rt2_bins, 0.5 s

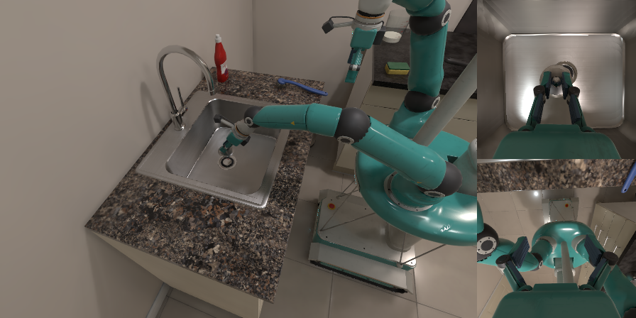R 369 45 1195, 0 0 -100, 0 -100 0, 96. L 752 183 890, 56 -3 -83, -5 -100 0, 19. Camera 442 747 1583, 26 -58 -77, -94 -34 -6

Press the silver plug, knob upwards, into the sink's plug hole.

0 128 128 128 128 128 128 0 141 106 80 128 129 127 255
